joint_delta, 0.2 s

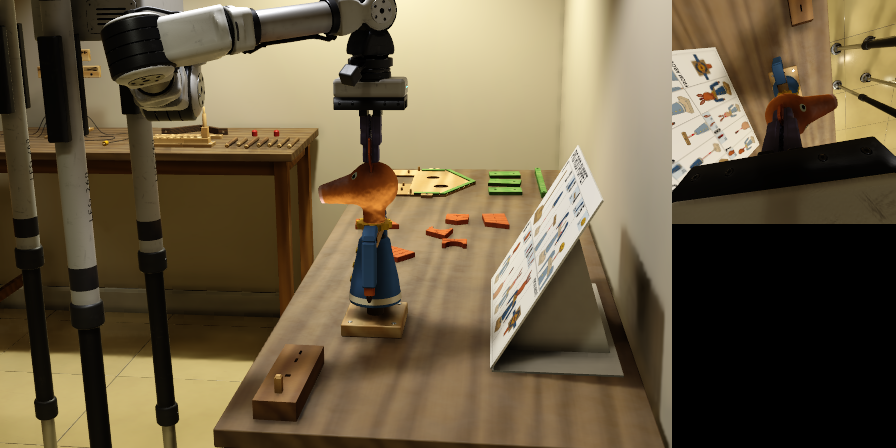R joints 82 105 -76 119 -71 95 129, 618 -140 298, 0 -3 -100, -100 0 0, 2. Torso joints 661. Base. Camera 845 -1643 594, -18 95 -26, 98 18 -2

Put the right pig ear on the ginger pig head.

R501499500502499498500514
